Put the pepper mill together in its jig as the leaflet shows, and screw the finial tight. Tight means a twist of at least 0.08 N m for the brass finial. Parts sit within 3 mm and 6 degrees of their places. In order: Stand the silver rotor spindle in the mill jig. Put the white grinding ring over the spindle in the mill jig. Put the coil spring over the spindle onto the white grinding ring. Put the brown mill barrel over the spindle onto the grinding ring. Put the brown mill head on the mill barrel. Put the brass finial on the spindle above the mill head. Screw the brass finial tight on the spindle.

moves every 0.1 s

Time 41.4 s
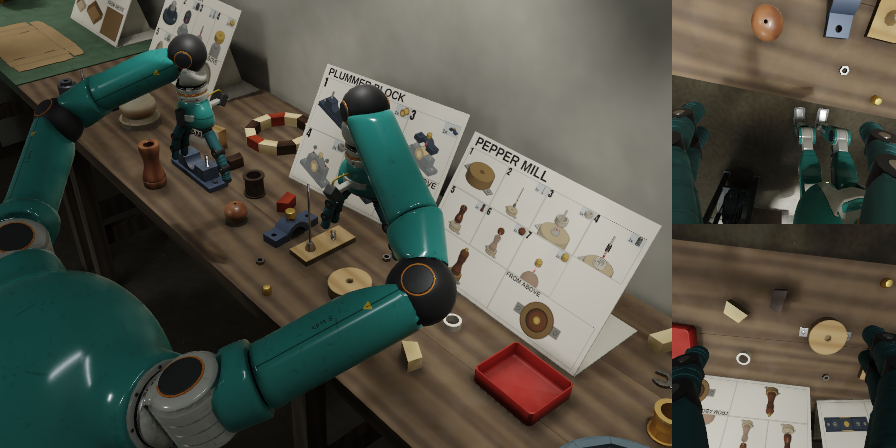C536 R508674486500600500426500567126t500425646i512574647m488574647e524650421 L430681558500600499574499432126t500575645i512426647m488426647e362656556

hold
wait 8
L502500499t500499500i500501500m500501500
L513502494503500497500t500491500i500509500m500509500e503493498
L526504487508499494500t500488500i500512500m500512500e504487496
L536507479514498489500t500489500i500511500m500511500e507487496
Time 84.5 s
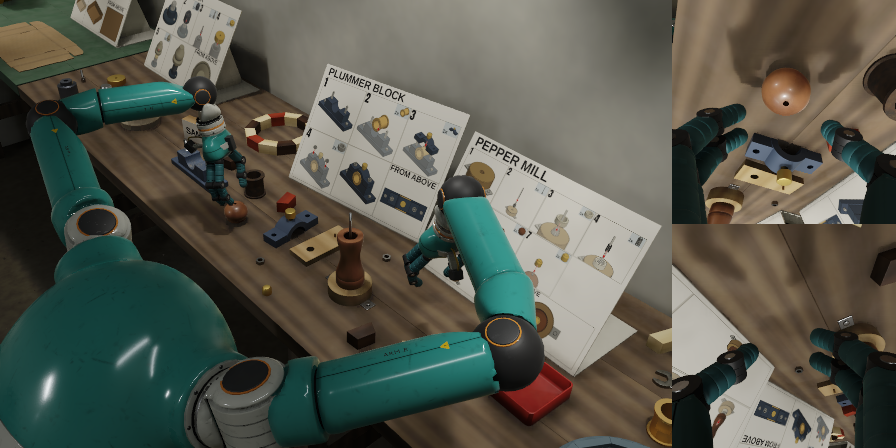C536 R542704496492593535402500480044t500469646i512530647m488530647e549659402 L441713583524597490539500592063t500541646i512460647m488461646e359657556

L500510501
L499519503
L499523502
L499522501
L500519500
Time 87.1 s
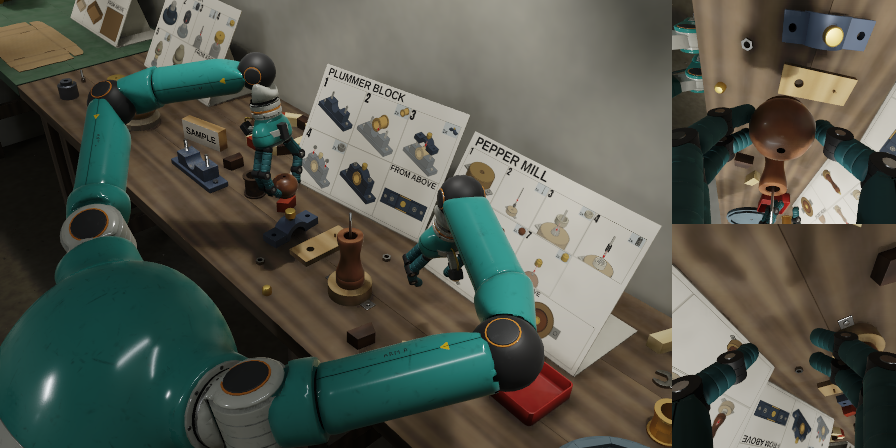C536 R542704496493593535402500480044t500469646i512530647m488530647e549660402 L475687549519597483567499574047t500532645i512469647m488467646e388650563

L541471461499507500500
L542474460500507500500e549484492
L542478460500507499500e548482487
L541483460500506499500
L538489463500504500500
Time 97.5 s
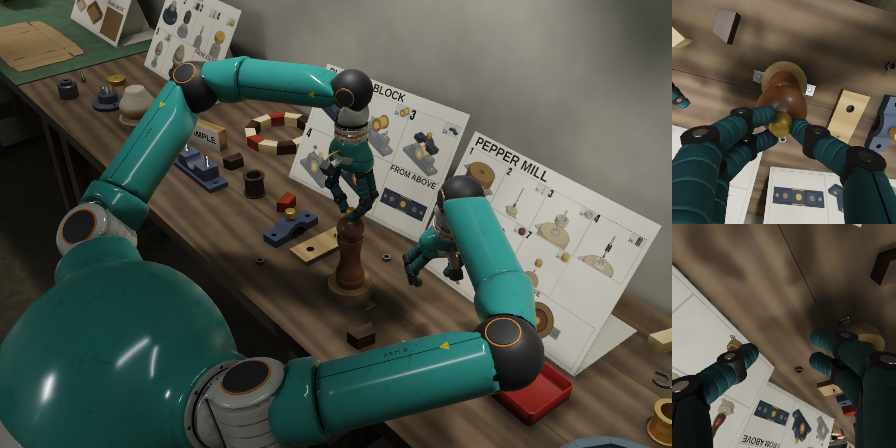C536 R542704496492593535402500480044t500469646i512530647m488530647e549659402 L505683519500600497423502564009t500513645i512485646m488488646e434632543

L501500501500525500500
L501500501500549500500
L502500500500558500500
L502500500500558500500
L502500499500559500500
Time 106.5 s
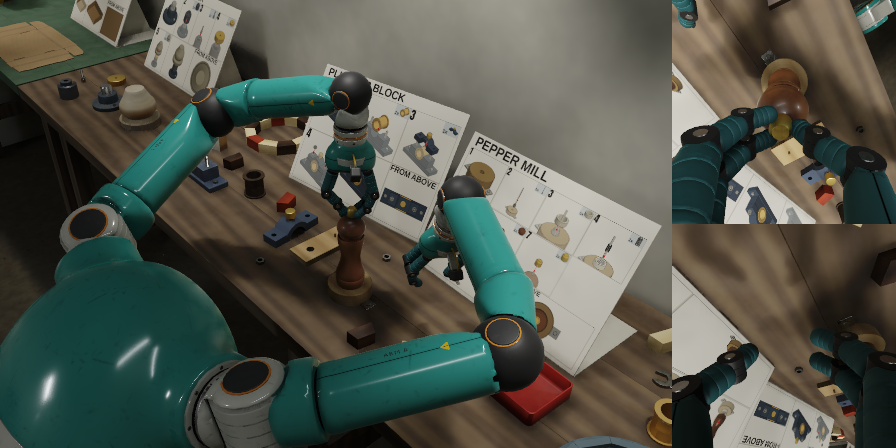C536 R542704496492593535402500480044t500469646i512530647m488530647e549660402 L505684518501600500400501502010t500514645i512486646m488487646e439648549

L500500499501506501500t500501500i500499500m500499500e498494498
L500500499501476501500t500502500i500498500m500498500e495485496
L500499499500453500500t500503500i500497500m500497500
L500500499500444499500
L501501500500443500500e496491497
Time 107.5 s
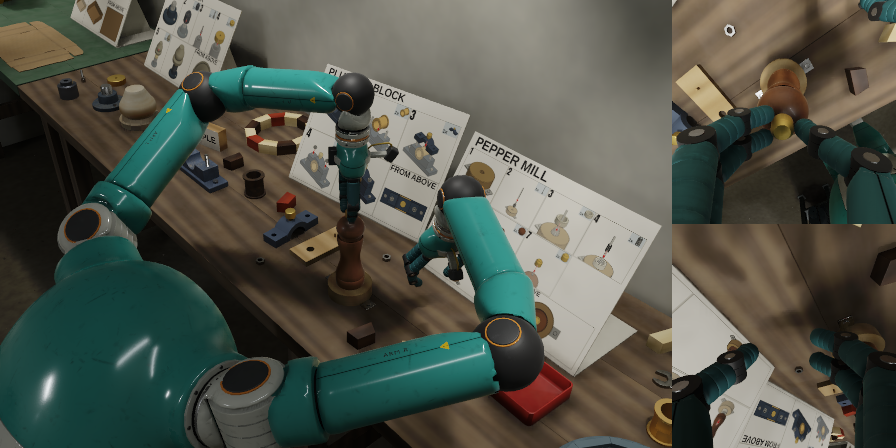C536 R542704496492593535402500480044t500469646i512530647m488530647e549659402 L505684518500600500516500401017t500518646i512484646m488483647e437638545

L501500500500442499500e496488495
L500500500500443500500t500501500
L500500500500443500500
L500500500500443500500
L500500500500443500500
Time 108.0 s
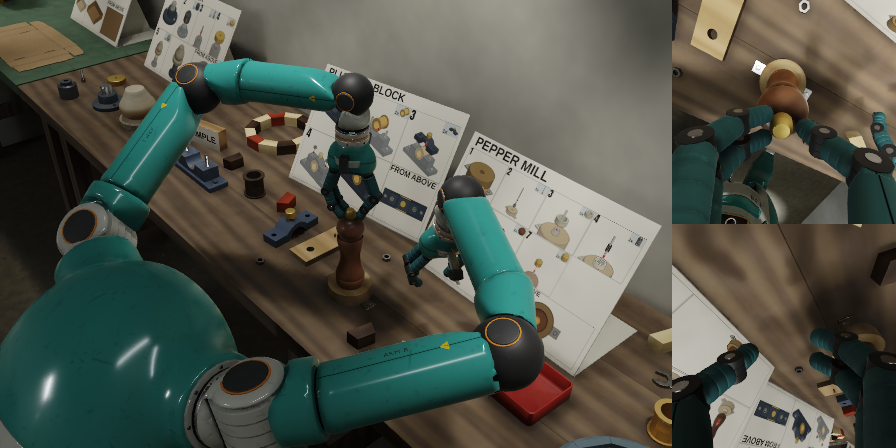C536 R542704496492593535402500480044t500469646i512530647m488530647e549659402 L506684518501600500595499468019t500519646i512483646m488482647e435633543

L500500500500442501500
L500500500500443501500
L500500501500443500500
L500500501501443500500
L500500500500443500500e497487490
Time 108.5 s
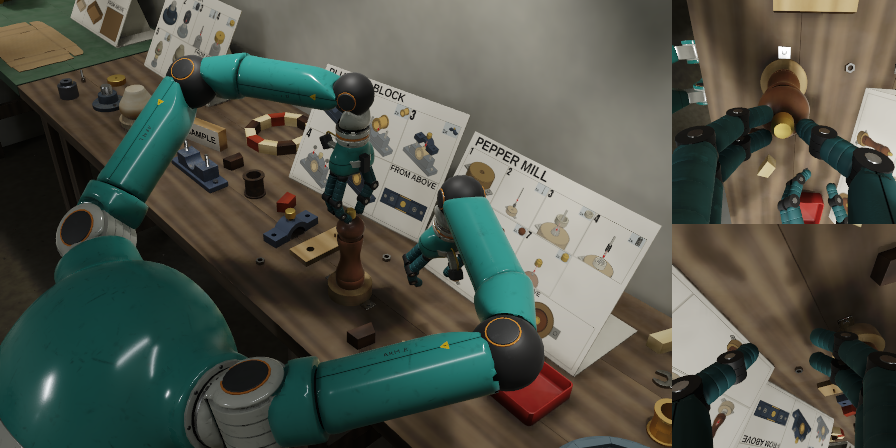C536 R542704496492593535402500480044t500469646i512530647m488530647e549659402 L506684518500600500573500568019t500519646i512483646m488482647e433629540

L500500500500442500500
L499500500500442501500
L499500500500443501500
L499500499501443500500e497487488
L499501499501443500500
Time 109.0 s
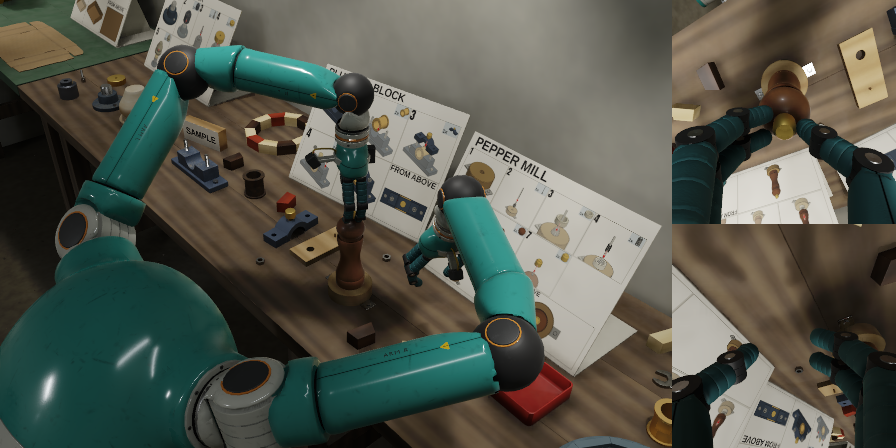C536 R542704497492593535402500480044t500469646i512530647m488530647e549660402 L505684519501600501473499596019t500519646i512483646m488482647e432622534

L499501499500443501500
L499500499500447501500t500495500i500503501m500504500
L500500500500465500500i500504501m500505500
L500500500500485500500t500495500i500504500m500505500
Lt500497499i500501499m500502499
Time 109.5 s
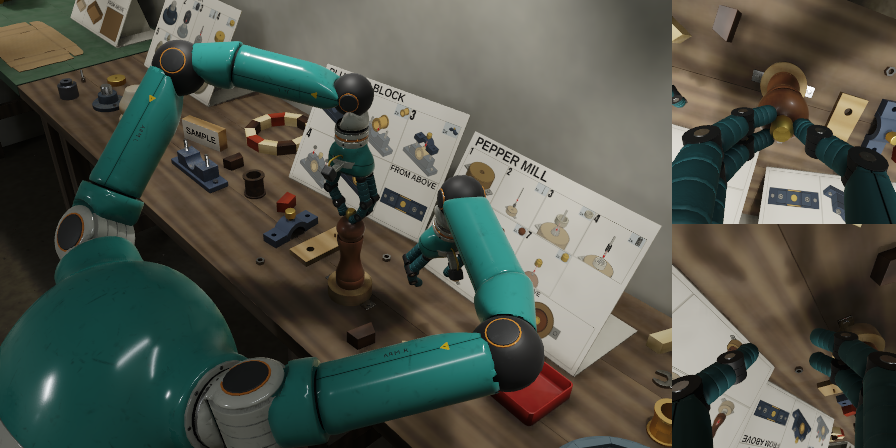C536 R542704496493593535402500480044t500469646i512530647m488530647e549660402 L505684518500600500420500560013t500516646i512486647m488485647e431618530

Lt500493497i500504498m500505498
Lt500489495i500507497m500508496
Lt500489495i500507497m500509496
L500500500500504500500t500490496i500506498m500510497e500503505
L500499500500525499500t500492497i500504499m500508498e501513516
L501499501500546499500e503523524
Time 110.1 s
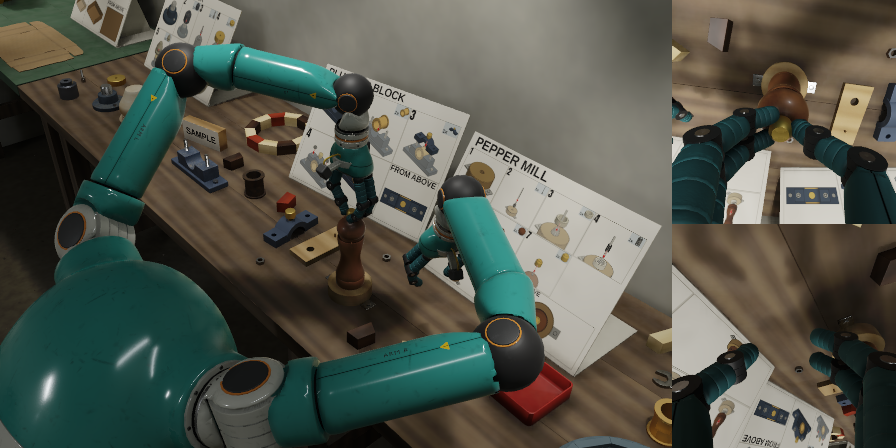C536 R542704496493593535402500480044t500469646i512530647m488530647e549659402 L505684518501600500438500579010t500514645i512488646m488486647e431620533

L501499502500556500500
L501499502500558500500t500490496i500506498m500510496
L501499500500559500500t500489496i500507498
L501499500500559499500t500488495i500507497m500511495
L501499500499559499500m500511496
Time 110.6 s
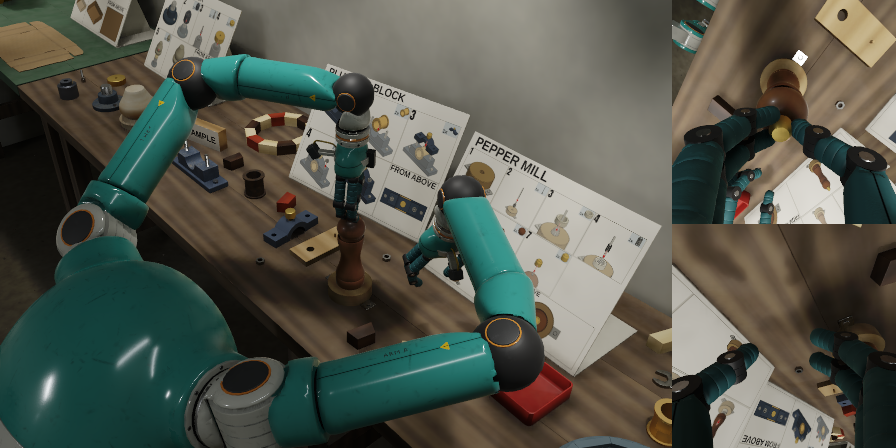C536 R542704496493593535402500480044t500469646i512530647m488530647e549660402 L506684519501600500542500591009t500514645i512489646m488486646e434630541

L500499500500558500500e503509506
L500499499500558500500
L500499498500559500500e503507503
L500500499500559500500
L500500499500559500500e503507503
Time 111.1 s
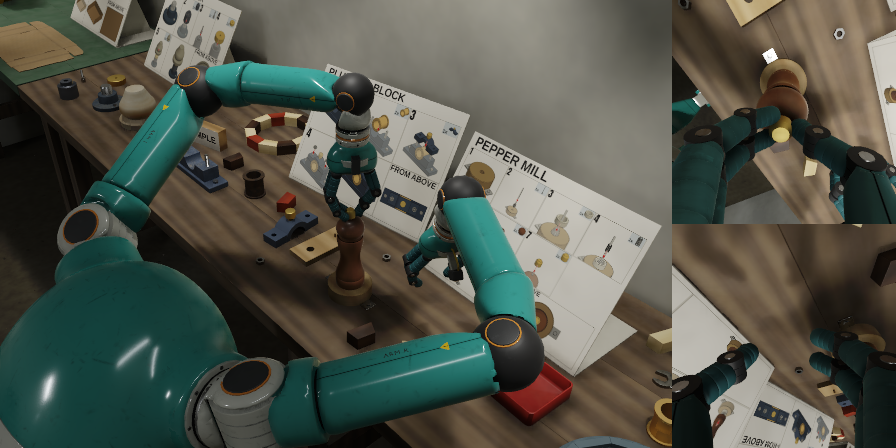C536 R542704496492593535402500480044t500469646i512530647m488530647e549660402 L506684518500600500600500503009t500514645i512489645m488486647e435635544

L500500499500558500500
L500500500500558500500
L500499500500559500500
L499499500500558500500e502508504
L499500500500558500500
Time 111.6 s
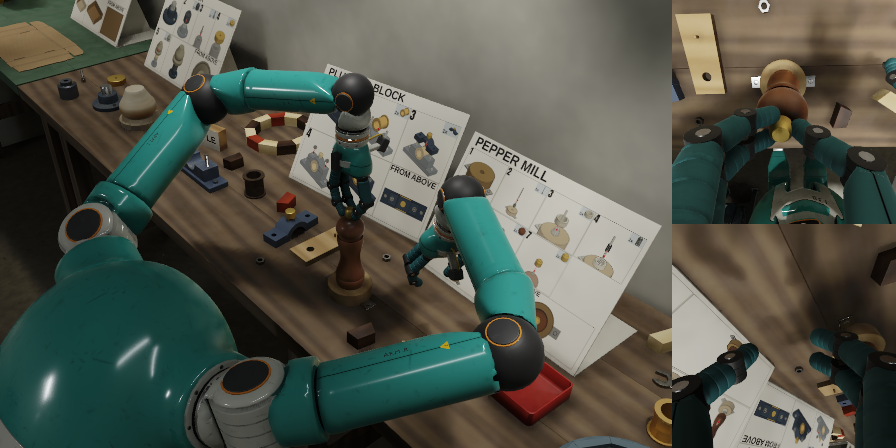C536 R542704496493593535402500480044t500469646i512530647m488530647e549659402 L505684518500600501548500412009t500514645i512489645m488486647e437640546

L499499500500558500500
L499499500500558500500e502508503
L499500501500559500500
L499499501500559500500
L500499500500559500500e503508502
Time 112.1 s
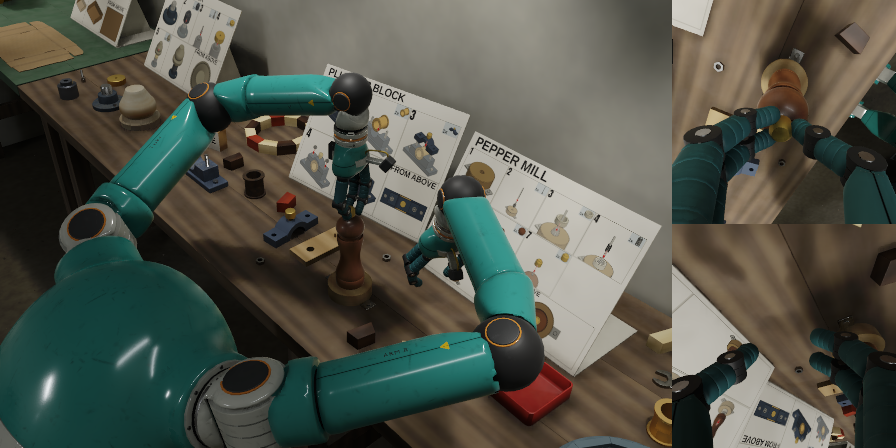C536 R542704496492593535402500480044t500469646i512530647m488530647e549659402 L505684518501600500443501418009t500514645i512489645m488486647e438645548

L500500500500558500500e500497499
L500500501500558501500
L499499501500559500500e502504501
L500500501500555500500t500492497i500504499m500509497
L500500501500532500500t500497499i500502500m500503499
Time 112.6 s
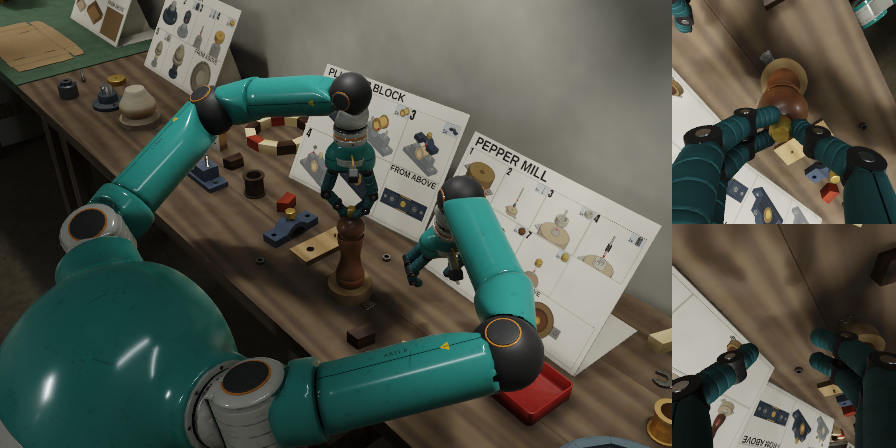C536 R542704496492593535402500480044t500469646i512530647m488530647e549660402 L505684518501600500400501507009t500514645i512488646m488486647e439647549

L500500500500506500500t500501500i500499500m500499500
L500500499500476500500t500502500i500498500m500498500
L500500499500454500500t500503500i500497500m500497500e499491497
L500499499500445500500
L500500499500443500500i500498500
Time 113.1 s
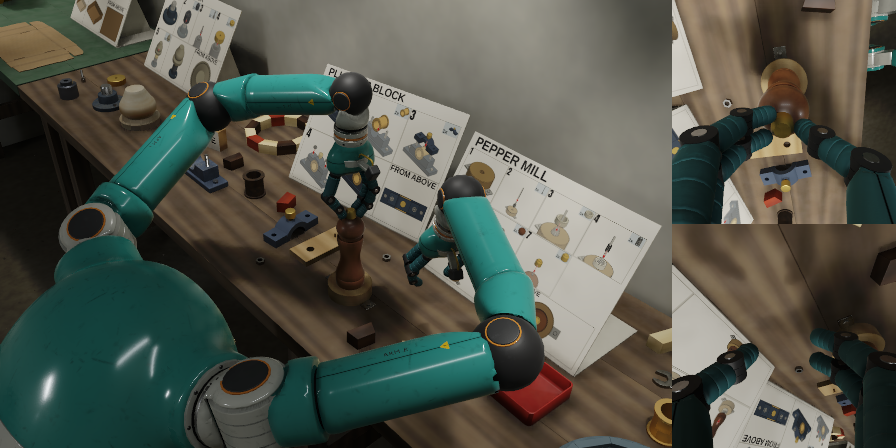C536 R542704496493593535402500480044t500469646i512530647m488530647e549659402 L505684518500600501417501445016t500518646i512485646m488483647e438645548

L501501499500443500500e496491497
L501500500500443500500
L501499500500443500500t500501500i500499500
L500500500500442500500e495490497
L500500499500443500500
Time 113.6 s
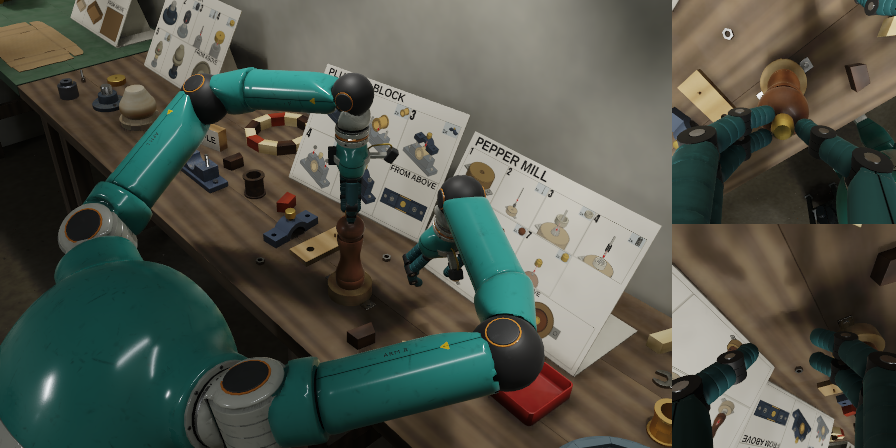C536 R542704496493593535402500480044t500469646i512530647m488530647e549659402 L505684518500600500510500400018t500518646i512484646m488482647e437640546

L501500499500443500500i500499500
L501501500500443500500e497490495
L501500500500442500500i500498501
L500500500500443500500
L500500500500443500500
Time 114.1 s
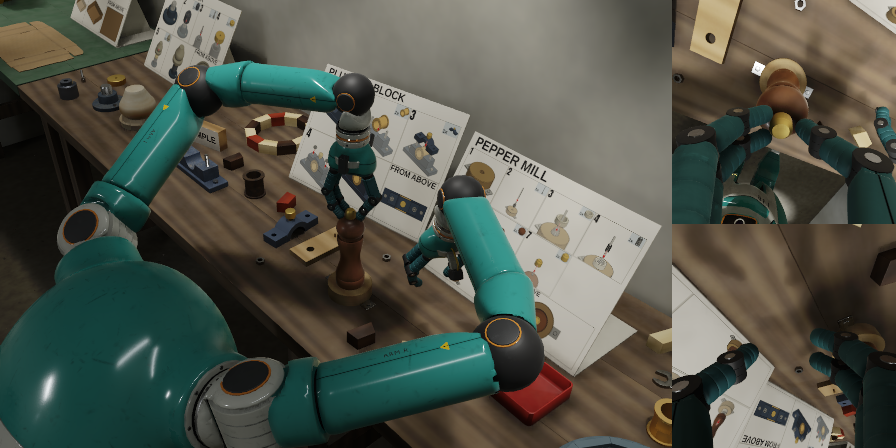C536 R542704496492593535402500480044t500469646i512530647m488530647e549660402 L506684518500600500592500462019t500519646i512482647m488482647e435635544

L500500500501443500500e496487493
L500500501501443500500
L500500500500443500500
L499501500500444500500
L500500501500443500500e497487491
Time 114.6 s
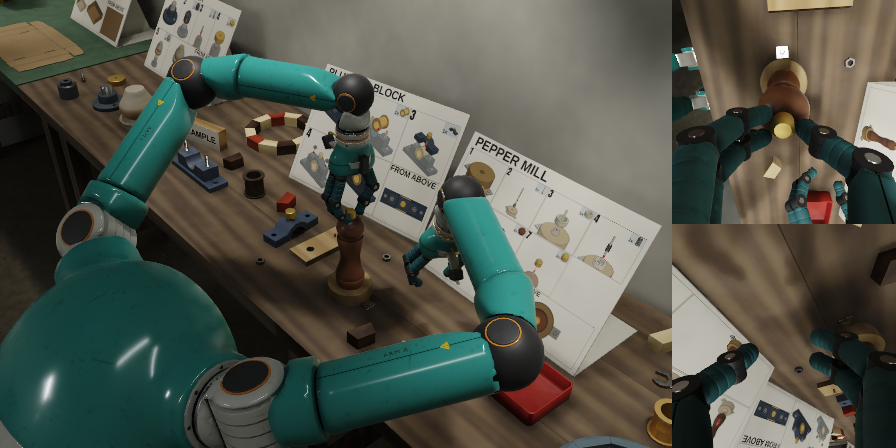C536 R542704496492593535402500480044t500469646i512530647m488530647e549659402 L506684518500600500578499563019t500519646i512482647m488482647e433629540

L500500500500443500500
L499500499500443501500
L499500499500443501500
L499500500500444500500e497487488
L499500500501445500500e497490491
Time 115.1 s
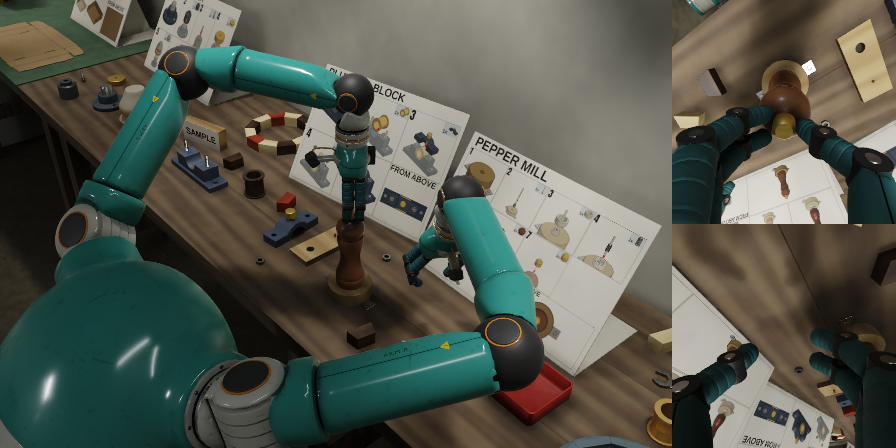C536 R542704496492593535402500480044t500469646i512530647m488530647e549660402 L505684519500600500482500598019t500519646i512482647m488482647e432622535

L499500500501446501500e499495495
L500500500500447500500t500497500i500503500m500503500
L500500500500463500500t500495500i500506500m500506500
L499500499500484500500t500497500i500503500m500503500
L500500499500495500500t500496499i500503499m500503499
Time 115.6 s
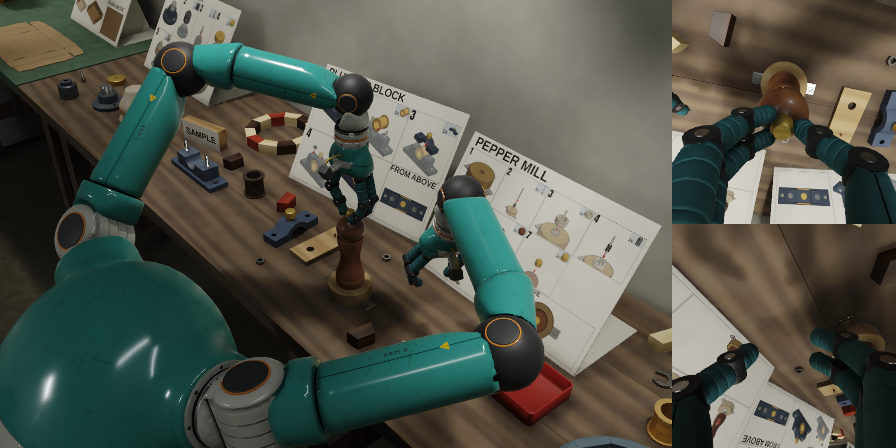C536 R542704496492593535402500480044t500469646i512530647m488530647e549659402 L505684518501600500426500567013t500516646i512486647m488485647e431619532

Lt500492496i500505497m500506497
Lt500487494i500509496m500509496
hold
L500500500500502500500i500509497m500509497
L500499500500520500500t500489496e502511512
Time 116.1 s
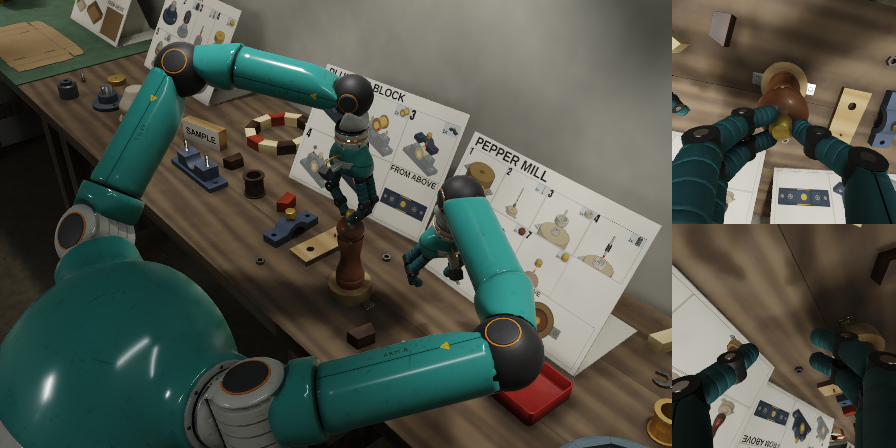C536 R542704496493593535402500480044t500469646i512530647m488530647e549659402 L505684518500600500429500570009t500514644i512487646m488487646e431619532

L500499501500543500500m500508497e504523522
L501499503500555499500
L501499502500558499500
L501499500500558500500
L500499499500557500500
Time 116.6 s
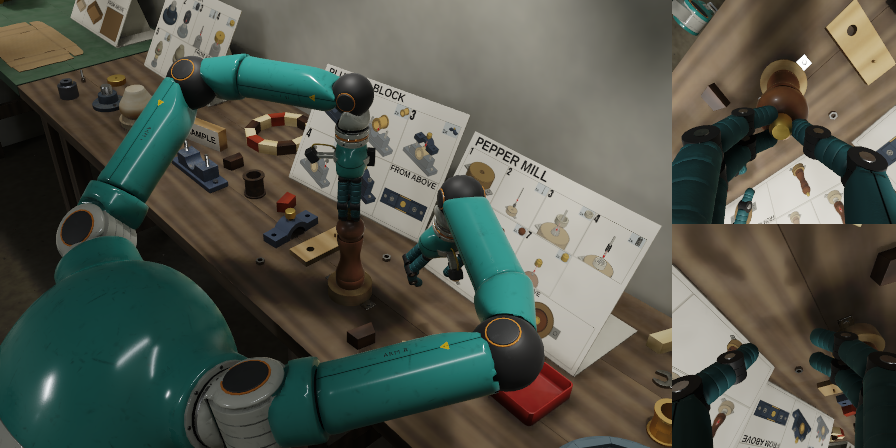C536 R542704496493593535402500480044t500469646i512530647m488530647e549659402 L505684519500600501523499597009t500514645i512487646m488487646e433629541

L501499500500558500500
L501499500500559500500
L500499499500558500500e503508504
L500499499500558500500e501504502
L500499499500558500500
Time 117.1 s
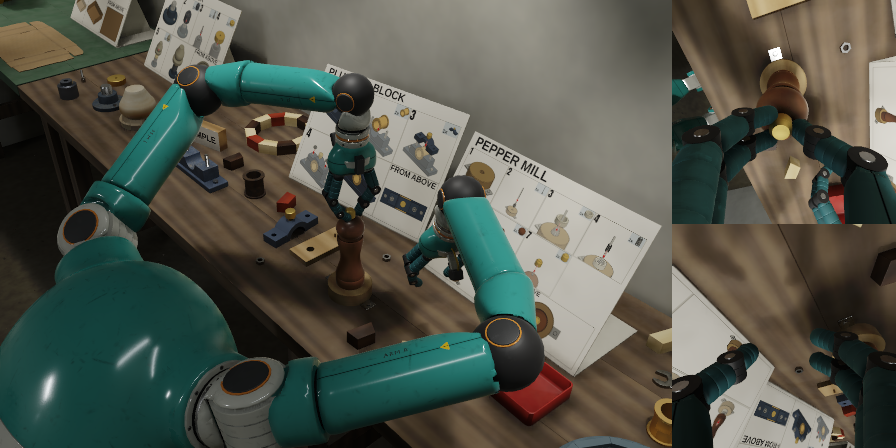C536 R542704496492593535402500480044t500469646i512530647m488530647e549660402 L506684518500600501597500523009t500514645i512487646m488487646e435634544

L500499499499558500500
L500500500500558500500
L500500500500558500500e503507503
L500499500500558500500
L500499500500558500500
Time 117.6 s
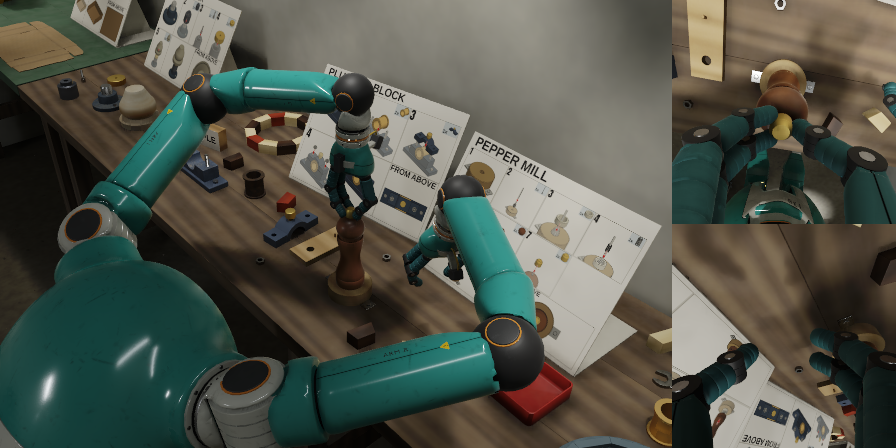C536 R542704496493593535402500480044t500469646i512530647m488530647e549659402 L506684518500600500565500424009t500514645i512487646m488487646e437640546

L499500500500558500500
L499500500500558500500
L499499500500558500500e502506502
L499499500500558500500
L499499500500558500500e500502501
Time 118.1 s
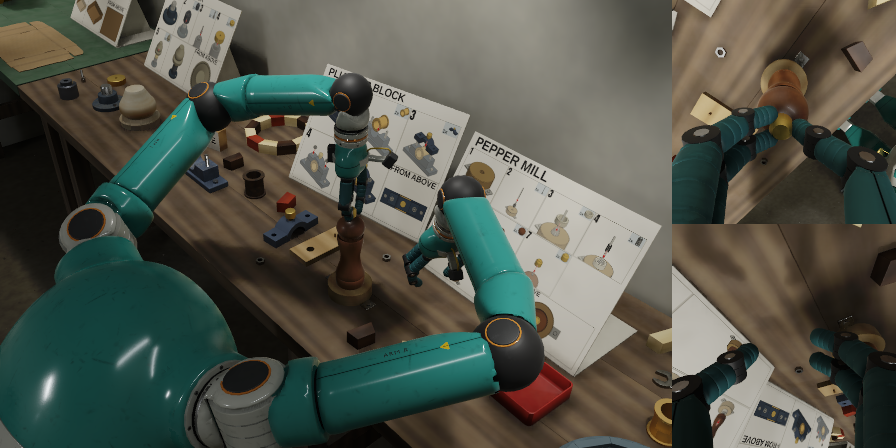C536 R542704496492593535402500480044t500469646i512530647m488530647e549660402 L505684518500600500462501408009t500514645i512487646m488487646e438645548

L500500500500558500500e499499500
L500500501500558500500
L499500501500558501500e501503501
L500500501500559501500
L500499501500557500500t500490496i500508497m500506498e502504501
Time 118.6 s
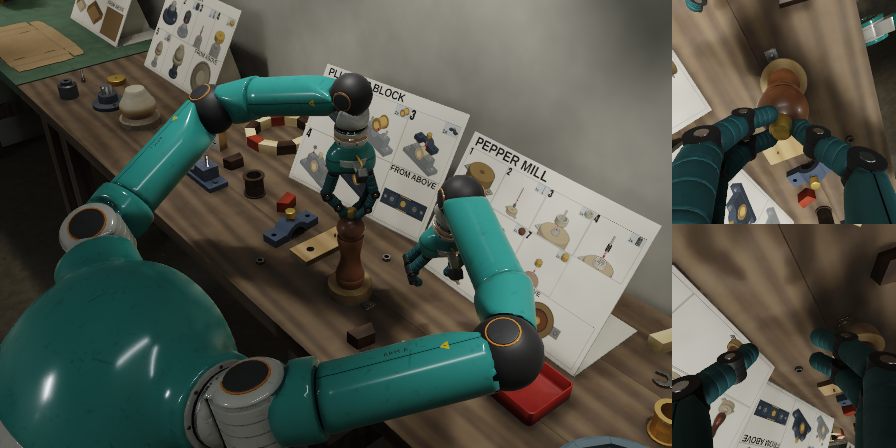C536 R542704496493593535402500480044t500469646i512530647m488530647e549659402 L505684518500600500400500491009t500514645i512487646m488487646e439646548

L500499501500537500500t500496498i500503499m500503499
L500500500500512500500t500501500i500499500m500499500
L500500499500482500500t500502500i500498500m500498500
L500500499500457500500t500503500i500497500m500497500
L500499499500446500500
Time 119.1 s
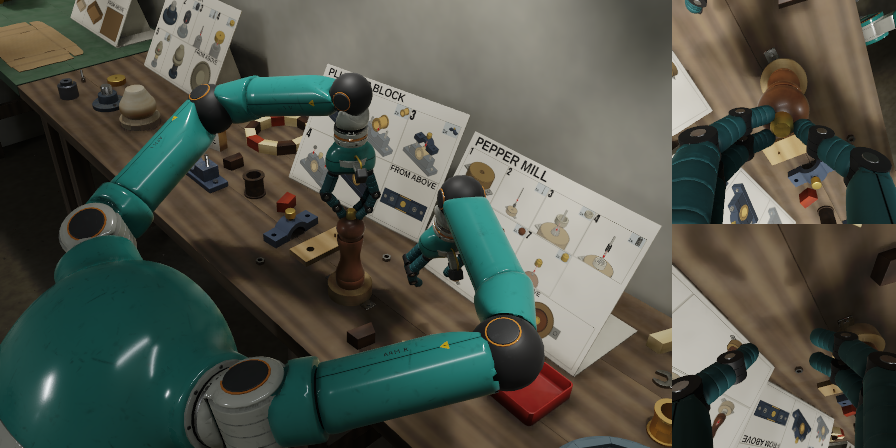C536 R542704496492593535402500480044t500469646i512530647m488530647e549659402 L505684518500600500404500472015t500517645i512484646m488485646e439646548

L500500499500443500500e495489497
L500500499500443500500
L500500500500444500500
L501500500500443500500
L501500500500443500500t500501500m500499500e496489496
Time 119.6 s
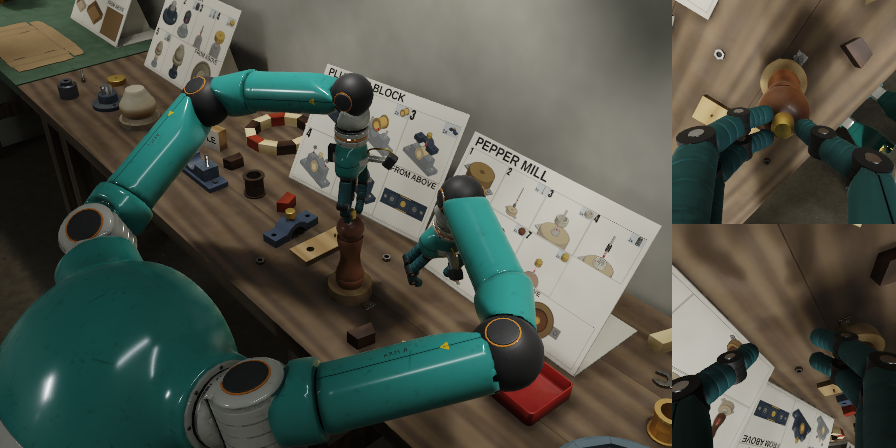C536 R542704496492593535402500480044t500469646i512530647m488530647e549660402 L505684518500600500479500402017t500518645i512483646m488484646e437641547

L501500499500443500500
L500500499500443500500i500499500m500499500
L501501499500444500500m500499500
L501500500500443500500e497488494
L500500500500443500500
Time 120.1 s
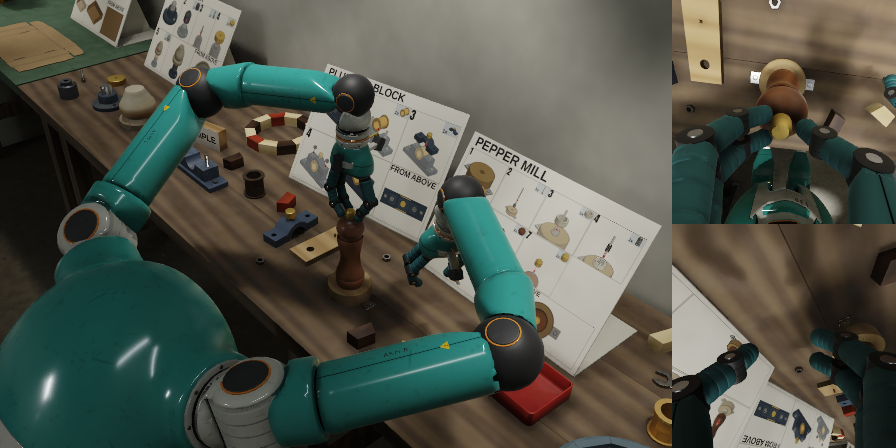C536 R542704496492593535402500480044t500469646i512530647m488530647e549659402 L506684518500600500576500435019t500519645i512482646m488483646e436636544

L500499501501444500500
L500500501500444500500
L500500500500443500500e497489493
L500500500500443500500
L500500500500444501500
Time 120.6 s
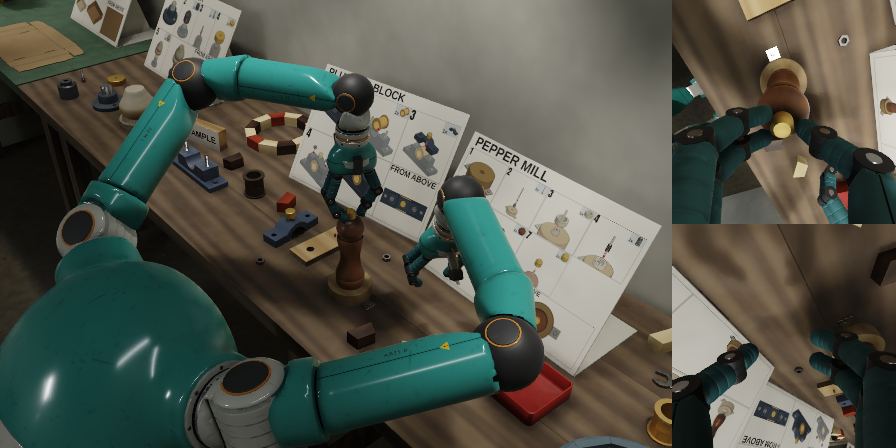C536 R542704496492593535402500480044t500469646i512530647m488530647e549660402 L506684518500600500593499536019t500519645i512482646m488482646e434630541

L500500500500444501500e498489492
L499501500501444500500
L499500500501443500500
L499500500500443500500e497487490
L500500500500443500500
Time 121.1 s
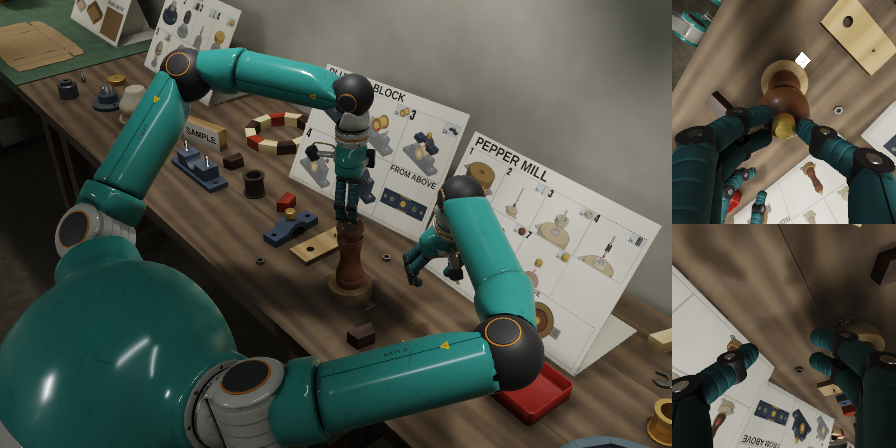C536 R542704496492593535402500480044t500469646i512530647m488530647e549659402 L505684519501600500514500599019t500519645i512482646m488482646e432624536

L499500499500443500500e499494494
L499501499500443501500
L499501500500445501500t500498500i500502500m500502500
L500499500500462500500t500496500i500505500m500505500
L500500500500483500500t500496500e500500501
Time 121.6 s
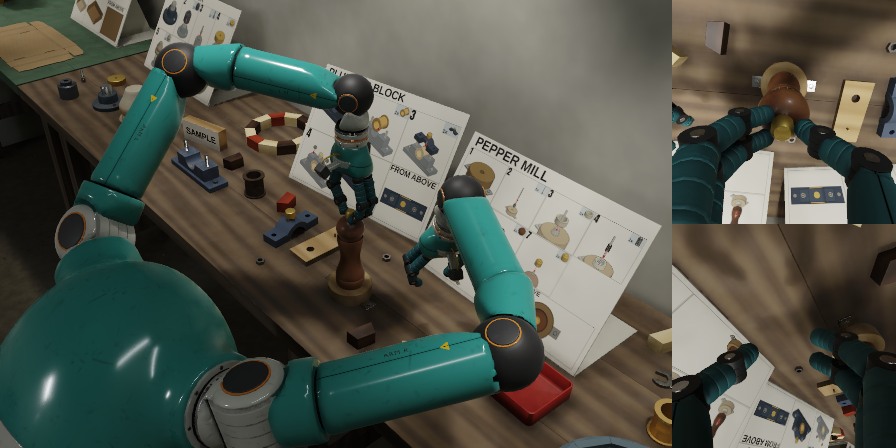C536 R542704496493593535402500480044t500469646i512530647m488530647e549660402 L505684518500600500432500574015t500517645i512485646m488485646e431620533

L500500500500495500500t500498500i500501500m500501500
L500500500500499500500t500497499i500502499m500502499
Lt500492497i500505498m500505498
Lt500488495i500508497m500509497
hold
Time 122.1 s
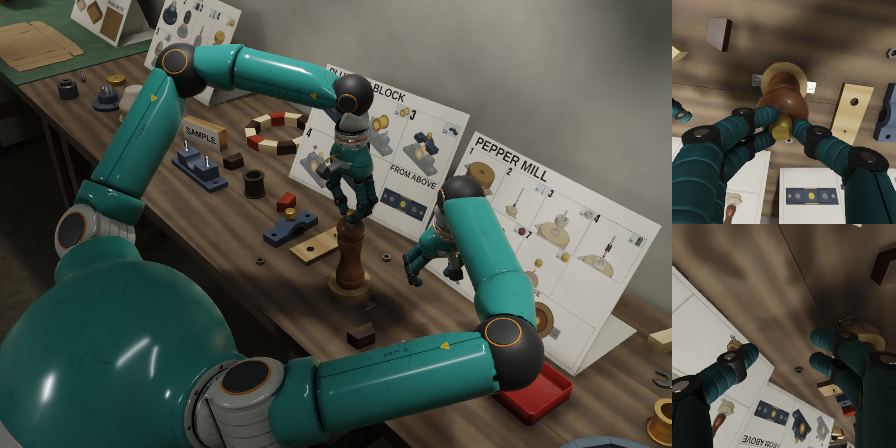C536 R542704496492593535402500480044t500469646i512530647m488530647e549659402 L505684518500600500431500572010t500514645i512487646m488486646e431620533

Lt500489495i500509497m500510496
L500500500500515500500e501508508
L500499501500538500500t500489496i500508497
L501499502500553499500
L501499501500557499500
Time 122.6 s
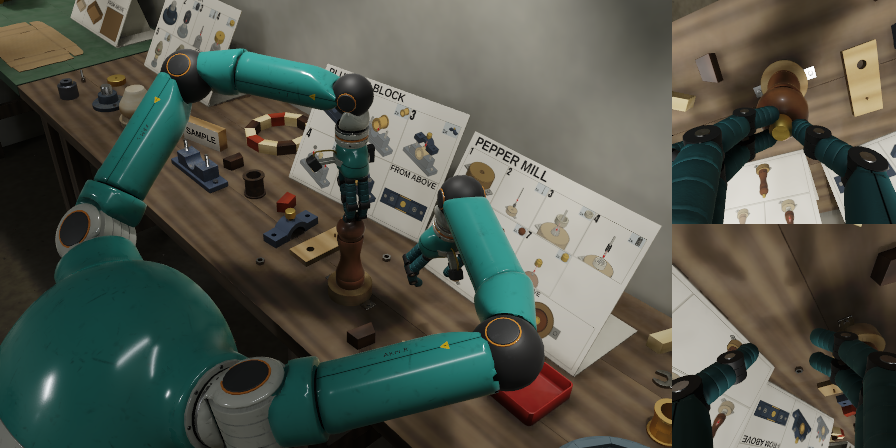C536 R542704497492593535402500480044t500469646i512530647m488530647e549659402 L505684519501600500483500598009t500514645i512488646m488487646e432625537

L501499500500558500500
L501499500500557500500
L501499500500557500500
L500499500500558500500
L500499500500557500500
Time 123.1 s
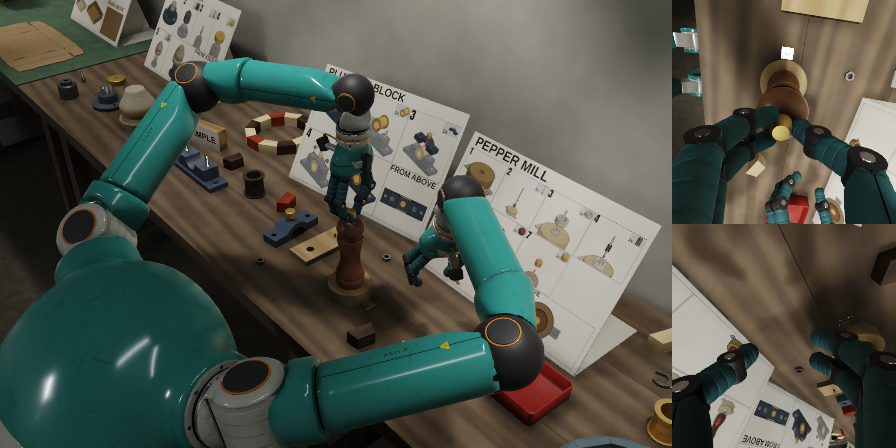C536 R542704496493593535402500480044t500469646i512530647m488530647e549659402 L506684519500600501579500561009t500514645i512488646m488487646e434632542

L500499499500557500500e503508504
L501499499499557500500e501504502
L500499499499558500500
L500499499500557500500
L500500499500557500500
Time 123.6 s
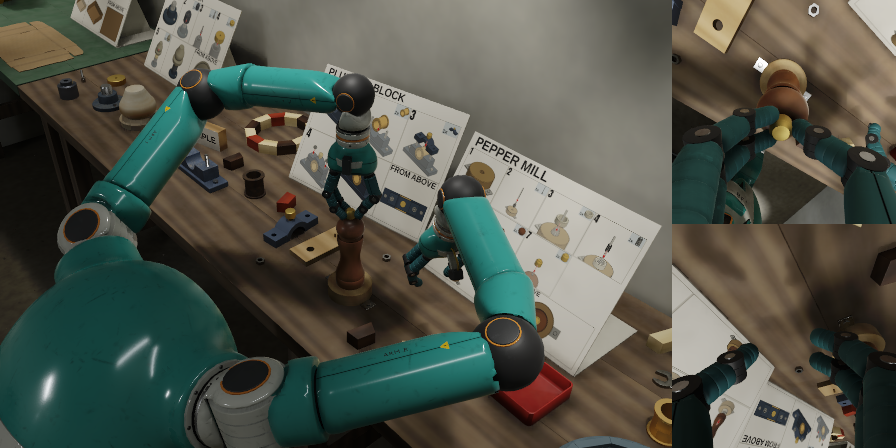C536 R542704496493593535402500480044t500469646i512530647m488530647e549659402 L506684518500600500591500459009t500514645i512488646m488487646e436637545

L500500499500557500500e502509504
L499499500500557500500
L499499500500558500500
L499500500500557500500e502507503
L499500500500557500500
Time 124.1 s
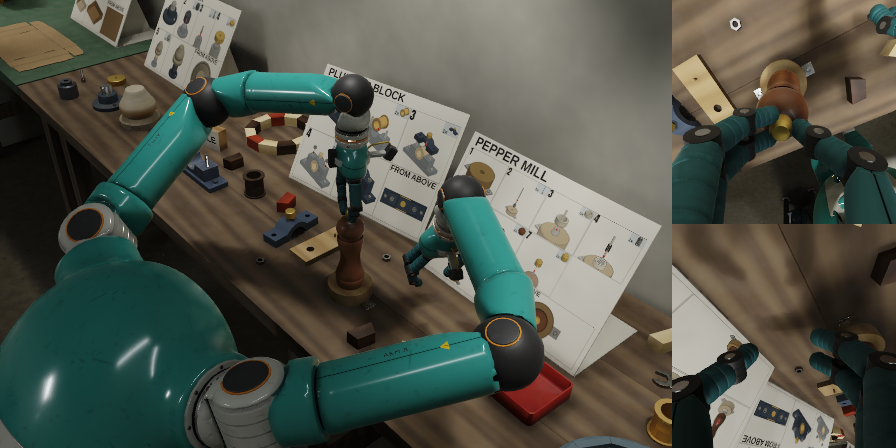C536 R542704496493593535402500480044t500469646i512530647m488530647e549659402 L505684518500600501506501400009t500514645i512488646m488487646e438642547

L499499501500557500500
L500499501500557500500
L500499501500558500500e502504501
L499500500500558501500
L499499500500557500500e499498500
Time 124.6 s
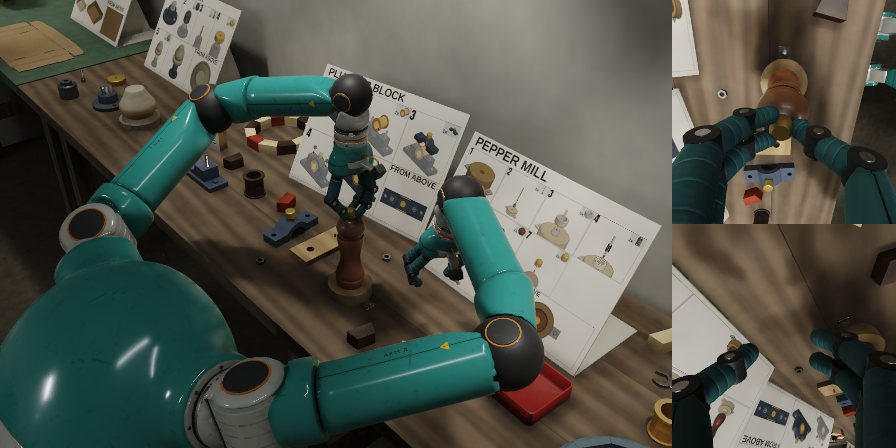C536 R542704496492593535402500480044t500469646i512530647m488530647e549660402 L505684518500600500414500449009t500514645i512488646m488487646e439646548

L500500501500557500500e498495499
L500500501500557500500i500507497m500509497
L500499501500542501500t500495498i500503499m500504499
Lt500501500i500499500m500499500
L500500500500487500500t500502500i500499500m500499500
